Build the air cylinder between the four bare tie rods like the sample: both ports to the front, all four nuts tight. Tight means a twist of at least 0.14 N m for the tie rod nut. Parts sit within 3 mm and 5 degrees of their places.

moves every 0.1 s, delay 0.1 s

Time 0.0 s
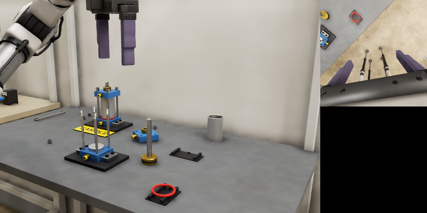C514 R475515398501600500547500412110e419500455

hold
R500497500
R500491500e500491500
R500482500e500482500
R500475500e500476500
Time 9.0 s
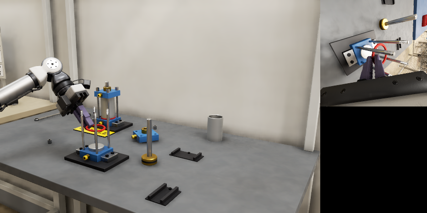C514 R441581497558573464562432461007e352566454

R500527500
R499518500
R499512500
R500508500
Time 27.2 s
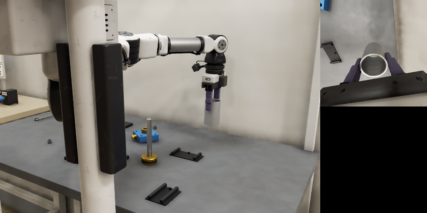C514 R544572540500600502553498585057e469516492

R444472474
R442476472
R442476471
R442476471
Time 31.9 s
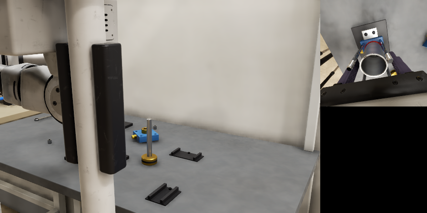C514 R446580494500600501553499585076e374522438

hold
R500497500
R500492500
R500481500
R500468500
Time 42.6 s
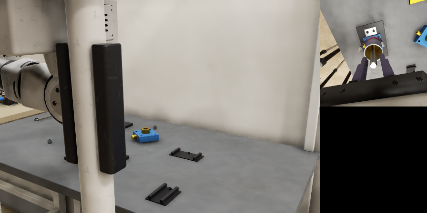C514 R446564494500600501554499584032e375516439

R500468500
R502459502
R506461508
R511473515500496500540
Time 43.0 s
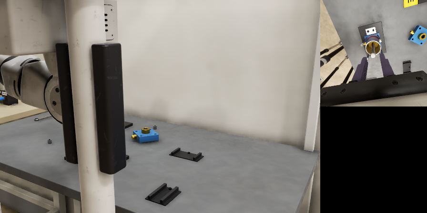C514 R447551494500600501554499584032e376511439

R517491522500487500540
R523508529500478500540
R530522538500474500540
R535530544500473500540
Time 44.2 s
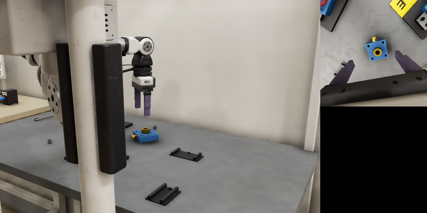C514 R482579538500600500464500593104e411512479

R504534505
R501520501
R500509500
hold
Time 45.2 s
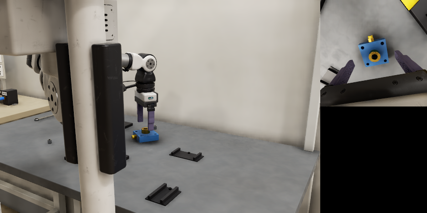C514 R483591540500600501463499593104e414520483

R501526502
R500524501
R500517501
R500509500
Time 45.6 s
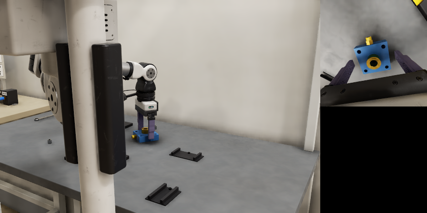C514 R484600541500600500463499593104e415525484

hold
hold
hold
R500500500501500500460
R500500500501500500460
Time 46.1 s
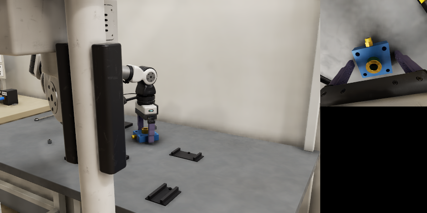C514 R484603541500600501463499593104e415526484

R500500500500500500460
hold
R500500500500500500460
R500500500500500500460
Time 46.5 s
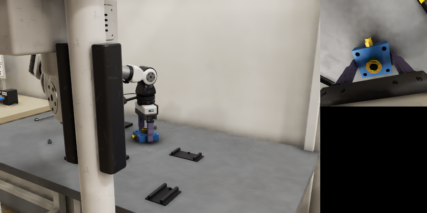C514 R484603541500600501463499593076e415526484

R500500500500500500490
R500500500500500500490
R500497500500500500490
R500492500
R499481499
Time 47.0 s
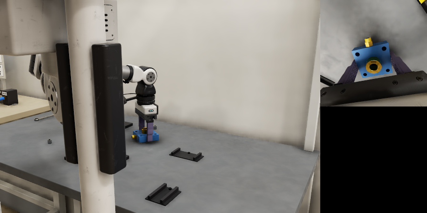C514 R484602541500600501463499593076e415526484

R497466497
R493453492500498500500
R486447483500493500500
R478447473500489500500
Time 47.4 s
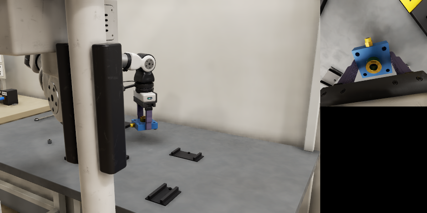C514 R482588539500600501461499592076e413519482

R471451465500486500500
R468455461500484500500
R467458459499484500500
R467458458499484500500e467478458
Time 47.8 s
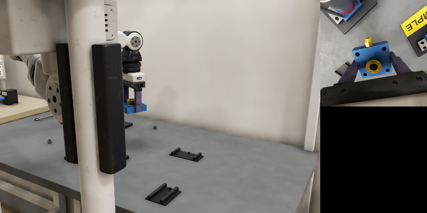C514 R470569525500600502444498583076e401507470

R467458458499484500500e467491459
R467458459500484500500e469495458
R467459460500484500500e474489455
R469464463499485500500e479484454
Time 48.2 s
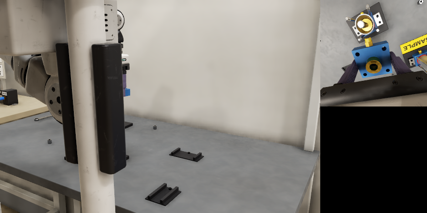C514 R457553508500600502427499568076e387501453

R474474467499486500500
R480489474499488500500
R486507482
R491518489500497500500
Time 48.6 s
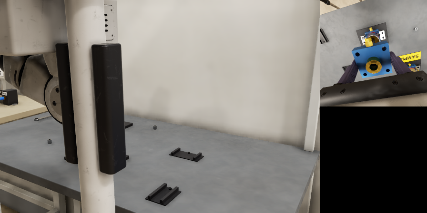C514 R448545496500600501416499554076e380496437

R495520495
R498514499
hold
R500501500
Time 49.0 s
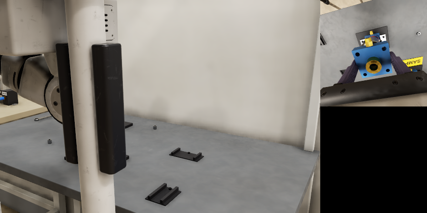C514 R446552494500600501415499553076e378499434

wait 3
R500500500
R501501501499500500500
R501503501
R500504500
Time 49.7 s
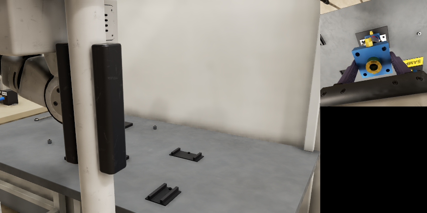C514 R446553494500600501415499553076e378500434

R500505499
R500504499
R500504500
R500504500
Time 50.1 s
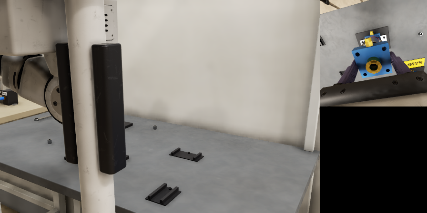C514 R446555494500600500415500553076e377500434

R500505500
R500505500
R500505500
R500505500
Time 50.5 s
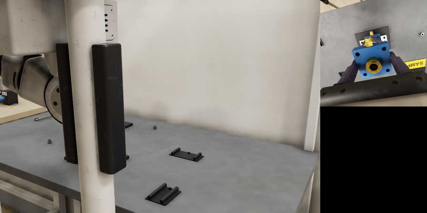C514 R446557494500600501415500553076e377501435

R500505500
R500504500
R500504500
R500504500
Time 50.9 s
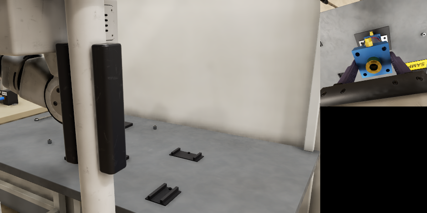C514 R446560494500600501415500553076e377502435

R500505500
R500505500
R500505500
R500504500
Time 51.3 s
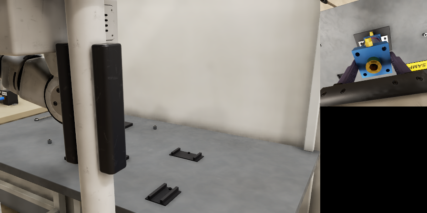C514 R446562494500600500415500553076e377504435

R500504500
R500505500
R500505500
R500505500
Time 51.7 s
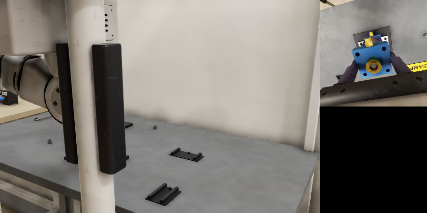C514 R446565494500600501415500553076e376504435

R500504500
R500504501
R500504501
R500505500
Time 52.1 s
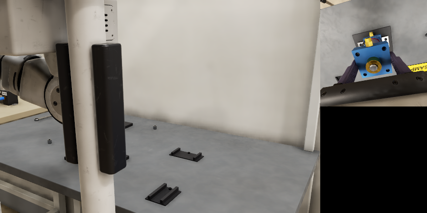C514 R446567494500600500415500553076e376505436

R500505500
R500505500
R500504500
R500505500
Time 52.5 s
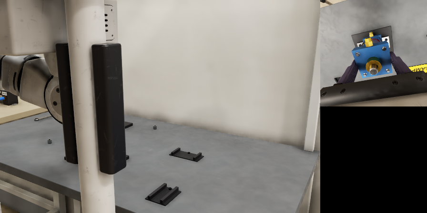C514 R446569494500600500415500553076e376507436

R500505500
R500505500
hold
hold
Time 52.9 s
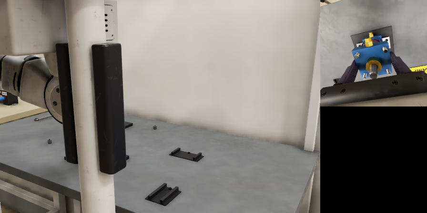C514 R446571494500600501415500553076e376507436

R500499500
hold
hold
hold
R500500500500500500518
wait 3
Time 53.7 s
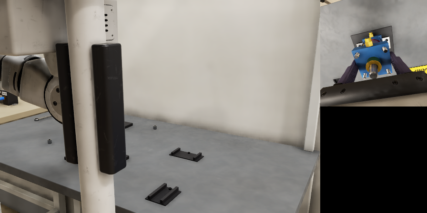C514 R446571494500600501415500553077e376507436

hold
hold
R500499500
R500496500
R500489500
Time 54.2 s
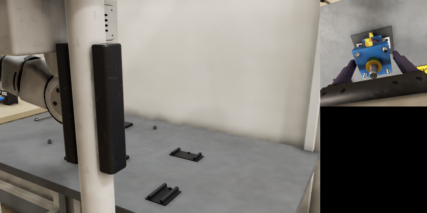C514 R446571494500600501415500553094e376507436

R500476500
R500465501
R500460500
R500462500
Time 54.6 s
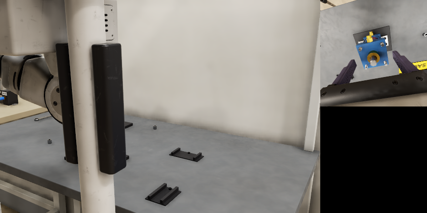C514 R446561494500600501415499553094e377503435

R500471500
R500482500
R500492500
hold
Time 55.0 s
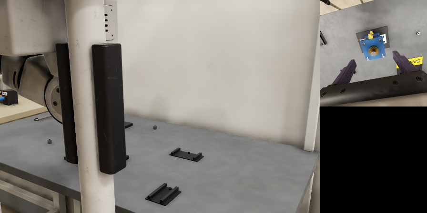C514 R446550494500600501415499553094e378498434

R500500500
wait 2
B500501500
B500504500
B500508500
B499512500
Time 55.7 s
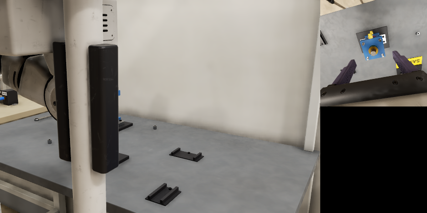C514 R446550494500600501415499553094e378498434

B499516500
B499521500
B499525500
B498528500
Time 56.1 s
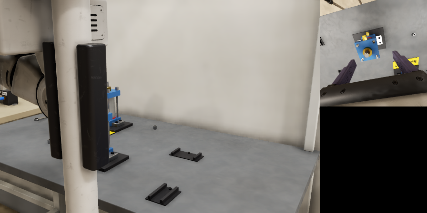C514 R440550497500600501415499553094e372498437

B498531500
B498534500
B498537500
B498539500
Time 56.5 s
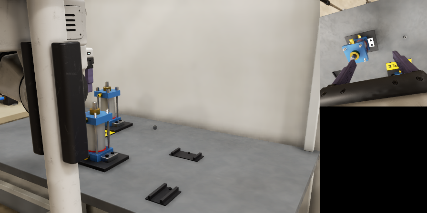C514 R430550503500600501415499553094e362498443

B498542500
B498544500
B497545500
B497546500
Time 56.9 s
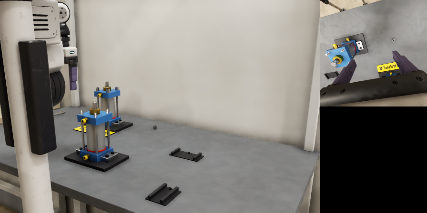C514 R415550512500600501415499553094e347498452

B497547500
B498548500
B498548500
B498548500
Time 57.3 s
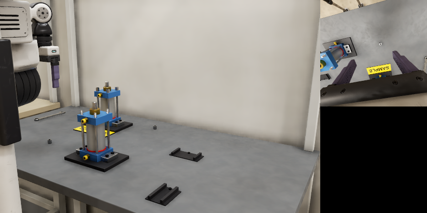C514 R398550521500600501415500553094e331498461

B497547500
B497545500
B497544499
B498542499
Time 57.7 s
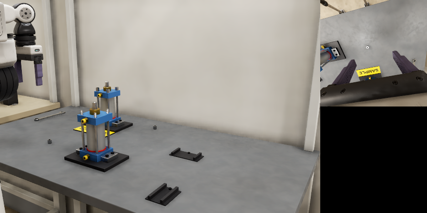C514 R382550531500600501415500553094e314498470

B498541500
B498538501
B498535500
B498532500
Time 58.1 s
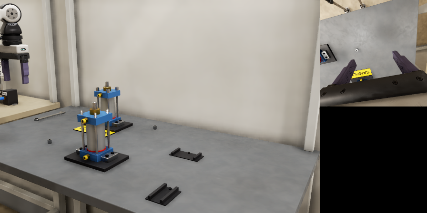C514 R367550539500600501415500553094e299498479

B499529500
B499526500
B499522500
B499518500
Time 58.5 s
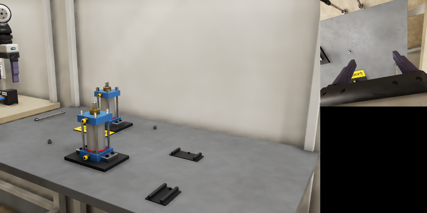C514 R357550545500600501415500553094e289498485

B499513500
B499509500
B499505500
hold
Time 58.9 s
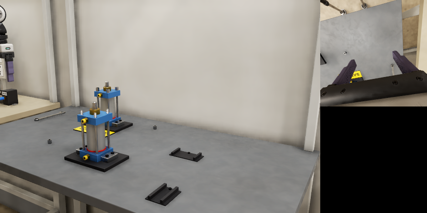C514 R352550548500600501415500553094e284498488

hold
hold
R504503504500500500460
R509506509500500500460
